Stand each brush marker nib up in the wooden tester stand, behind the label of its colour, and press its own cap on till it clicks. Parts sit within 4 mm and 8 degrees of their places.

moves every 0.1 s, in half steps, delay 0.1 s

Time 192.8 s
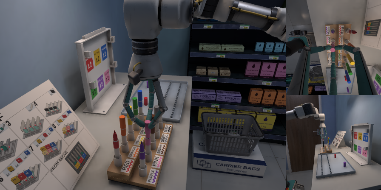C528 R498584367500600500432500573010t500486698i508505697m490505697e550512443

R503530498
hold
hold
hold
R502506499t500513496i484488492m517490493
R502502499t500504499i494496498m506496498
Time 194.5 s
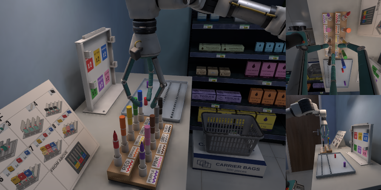C528 R498575386500600499430500572037t500475699i522513699m478512699e556509458

R501480648502496499500t500499500e553504585
R502482645502496499500e554506579
R500482646502496499500e558508577
R501482648
R501488648501496502500
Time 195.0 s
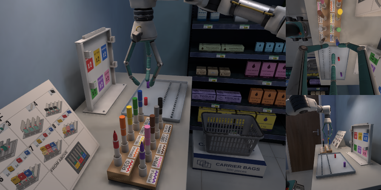C528 R498572416500600499428501570039t500474699i522513699m478513700e568509476

R500506646500496500500
R498526640502496499500
R500556624502496499500
R501584604503496501500e536546544
R501612578e530556538
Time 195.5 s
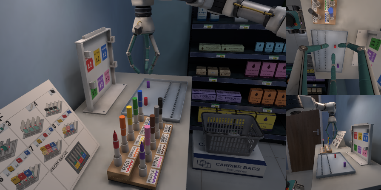C528 R497574445500600499426501568039t500474699i522513699m478513700e578514488

R501628552501496502500e519560528
R501626528e510560519
R502614511500496500500e502554511
R503588501e498538504
R502564496
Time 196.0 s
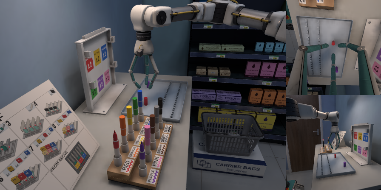C528 R497598457500600500425500566039t500474699i522513699m478513700e582525494

R502536496501500502500
hold
hold
hold
hold
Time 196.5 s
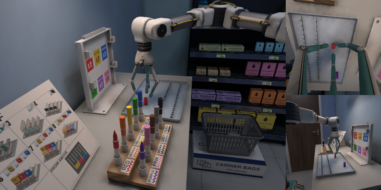C528 R497607457500600500424500565039t500474699i522513699m478513700e582528494

R501518497t500505500i496497500m505497500
R501538497t500510500i491495500m510494500
R502542499t500511500i490494500m510494500
R502532499t500502500i496498499m504498499
Rt500509497i488493496m512493495
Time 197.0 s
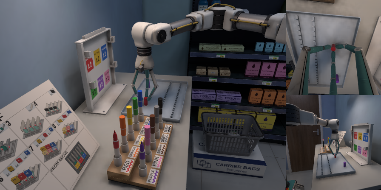C528 R497612457500600500424500565018t500484699i513508699m487507700e581531494

R501504497t500503500i498499500m501499500
Rt500507499i492496498m508495498
Rt500514496i483490493m518490493
Rt500519492i476485488m526485487
Rt500517493i479487490m522487489
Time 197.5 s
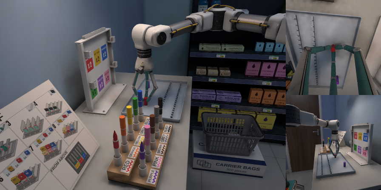C528 R497613457500600500424500565011t500486699i510506698m491506698e581532494

Rt500514494i482488491m518488491
R502494499t500515495i481488491m519487491
R502478499t500517494i479487490m521486490
R502456499t500518493i477486489m523485489
R502424496t500519493
R501398494m523485488
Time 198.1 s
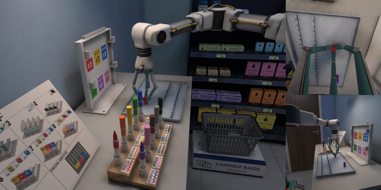C528 R497611457500600500424500565010t500487698i510506698m492506698e581531494

R499376484e492448488
R496364469e487436480
R491366446
R487376422
R481396398
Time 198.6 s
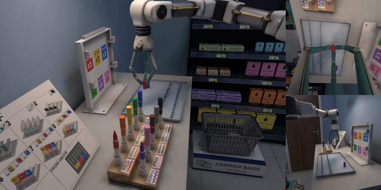C528 R496588453500600500424500565010t500487698i510506698m492506698e580520492

R477416381
R475434368e439460425
R474448362
R473454357
R473458357
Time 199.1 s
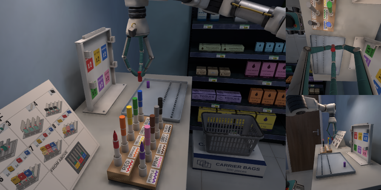C528 R492572431500600500424500565010t500487698i510506698m492506698e569511478

R473460357
R473460357e445474395
R475460356t500518493i477485488m523484488e448472388
R475460356
R473460357
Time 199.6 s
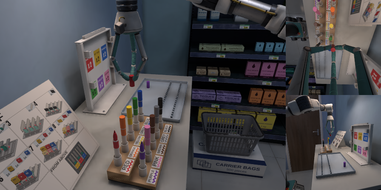C528 R486564402500600500424500565010t500487698i510506698m492506698e557506458

R473460357
R472462356
R473470357e475490349
R475504368e481504362
R479540384
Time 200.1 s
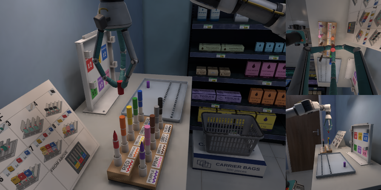C528 R480556374500600500424500565010t500486698i509506698m491505698e550502430

R486572421
R492580455
R498570482
R502550496
R503528498
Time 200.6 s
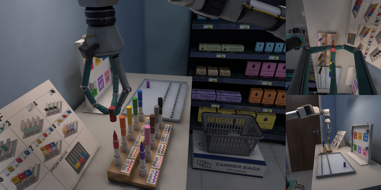C528 R477568358500600500424500565010t500486698i509506698m491505698e547508417

hold
hold
hold
hold
R502504499
R500512500
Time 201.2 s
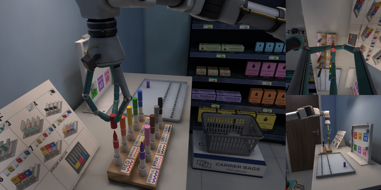C528 R477572358500600500424500565010t500486698i509506698m491505698e547510418

R500526500
R502538499i478484489m523484488
R502546499
R503546498e494520502
R502542499
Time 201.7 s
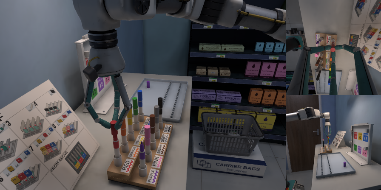C528 R477578358500600500424500565010t500486698i510505698m491505698e546513419

R502534496
R503524498
hold
hold
hold
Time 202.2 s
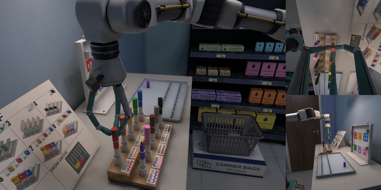C528 R477583358499600500424500566010t500486698i510505698m492505698e545515420

R501506497t500510497i488493495m511492495
R501502497t500501500i500500501m500500501
R501496497t500499500i501500500m499500500
R503486498t500498500i501500500m499501500
R503468498t500498500i501501500m499501500
R503444498t500498500i502501500m498501500
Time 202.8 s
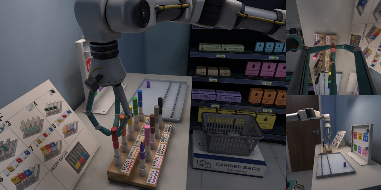C528 R476582358500600500424500565014t500484698i512506698m490506698e545515420

R503416498500502500500t500491500i509506500m490506500
R503394501t500491501i509506501m489506501
R506380513t500494501i508505501e516444477
R509380532500502500500m496502501e516442495
R514416569e517456548
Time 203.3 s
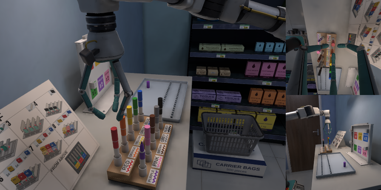C528 R476567359500600500425500566036t500474699i521512699m479512699e547508417

R520464604
R522506629500502500500
R526530638
R527540640e525522637
R528544637502502499500e530526626
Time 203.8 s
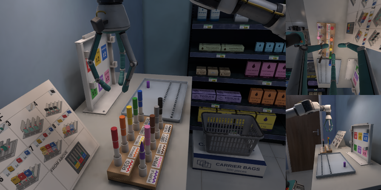C528 R480559379499600500426500567038t500474699i522513699m478513699e551503436

R525544637502504499500e535522616
R527544636
R527544636
R525544637m499500500
R525544637500502500500
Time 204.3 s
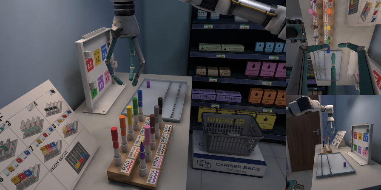C528 R484568407499600500427500568038t500474699i522513699m478513699e558508461

R525542637e554528589
R527542636
R525542637502502499500
R525542637
R525544637502504499500
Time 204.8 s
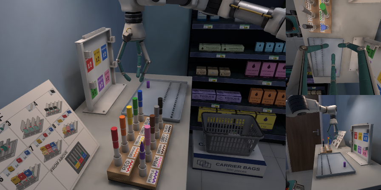C528 R489577435499600500428500569038t500474699i522513699m477513699e570514480

R525544637e556530559
R525542637
R525542637500502500500
R525544637
R525544637500502500500
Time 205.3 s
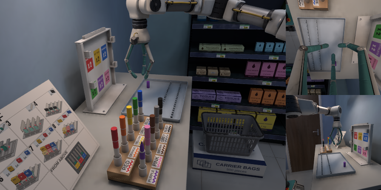C528 R494586463500600500429500570038t500474699i522513699m477513699e581520492

R525542637e544524534
R528542637502502499500
R526542634503502501500
R522550614
R518556589501502502500
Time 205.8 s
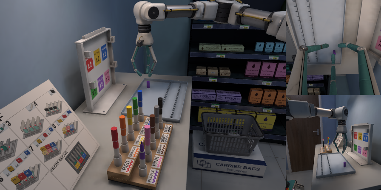C528 R498596491500600499430501571038t500474699i522513699m477513699e590525500

R512556552
R506546524
R502530506
hold
hold
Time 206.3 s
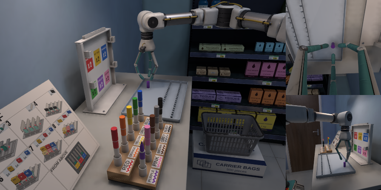C528 R500606503500600500430500572038t500474699i522513699m477513699e593530502

hold
hold
R502518496t500502500i498499500m502499500
R503536498t500508500i493496500m507496500e492514498
R503542498t500511500i490494500m510494500e492516498
R502530499t500501500i499499500m501499500e493508497
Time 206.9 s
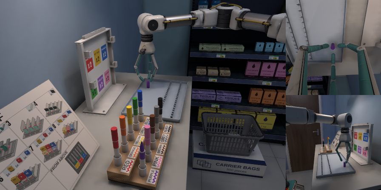C528 R500609503500600500430500572033t500477699i520511699m480512699e593532502

Rt500506498i492495497m509495497e493504497
Rt500502500i498499500m502499500
R502500496m503499501
Rt500498501i501501501m499501501
Rt500509497i489494496m512493496
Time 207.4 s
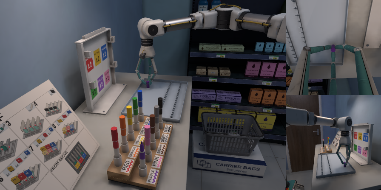C528 R500613503500600500430500572016t500485699i512507699m487507699e593532502

Rt500517494i478488491m522487490
Rt500501500i499500500m501499500
R502486499t500507498i491494497m510494496
R502468499t500516494i481488491m520488491
R501438497t500519493i477486489m524486489
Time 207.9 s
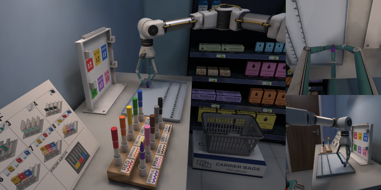C528 R500614503500600500430500572013t500486699i510506699m489506699e593532502

R502410496t500518493i479487490m522487490
R501384487t500517494m521487490
R502370477t500516494m520487490
R501366454i480487490e487448487
R499374429
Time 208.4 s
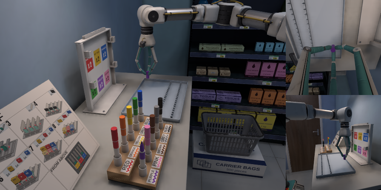C528 R500597502499600500430500572010t500487698i510506698m491506698e594527502

R497394401
R498418380
R498442365t500517494i479486490m521486490
R497460356e465472473
R497470354
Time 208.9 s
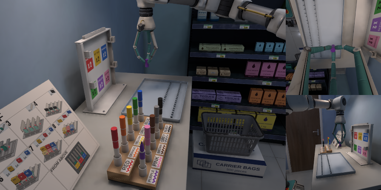C528 R499577484499600500430500572010t500487698i509506698m491506698e590518498

R496472352
R496476352
R496476352
R496476352e449476452
R496476352
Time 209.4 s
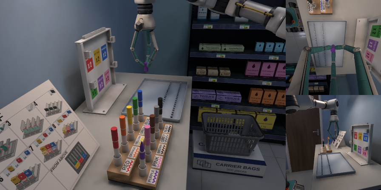C528 R498571454500600500430500572010t500487698i509506698m491506698e582513491

R497476349
R497478349
R495476350t500516494i480486490m520486490
R496476352e445474424
R496476352
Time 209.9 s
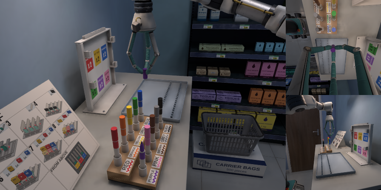C528 R497567425500600500430500572010t500487698i510506698m491506698e570508478

R496476352
R498478351t500518493i479486489m521485489
R496478352
R496478352e453478392
R496476352t500519493i478485489m522485489
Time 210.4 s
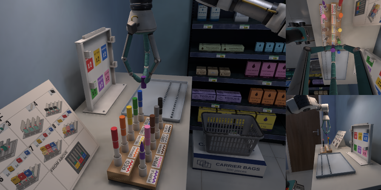C528 R496563395500600500430500572010t500487698i509505698m491505698e560503460

R496478352
R498482351
R498504358
R498538372
R498570403e474530428
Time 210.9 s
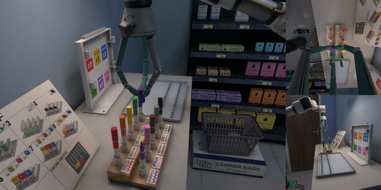C528 R495560366500600500430500572010t500487698i509505698m491505698e552500436

R499586441
R500580471
R502562489
R502538496
R503520498
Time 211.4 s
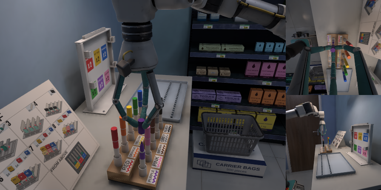C528 R494574353500600500430500572010t500487698i509505698m491505698e548506428

hold
R502500499
hold
hold
R501504497
R501512497
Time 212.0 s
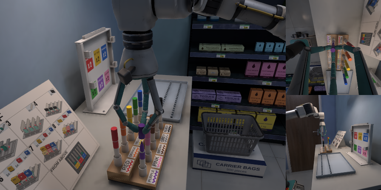C528 R495577353500600500430500572010t500487698i509505698m491505698e548507428

R501528497
R501540497i479484489m523484488
R501546497
R501546497
R501542497
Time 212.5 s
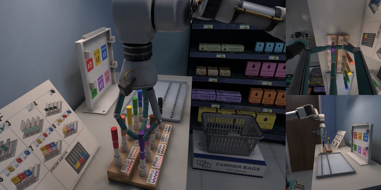C528 R494583353500600500430500572010t500487698i510505698m491505698e547510429

R503536498
R503524498
hold
hold
hold
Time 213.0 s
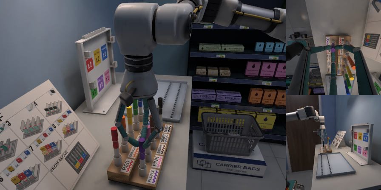C528 R494588353499600500430500572010t500487698i510505698m491505698e546514429

R501504497t500514495i483488492m516488492
R501500497t500505499i494496498m506496498
R501492497t500499500i500501500m499500500e500492493
R502484499t500499500i501501500m499501500
R503466498t500499500i502501500m499501500
R505446497t500498500m499501500
R509432496t500494500i506503500m494504500
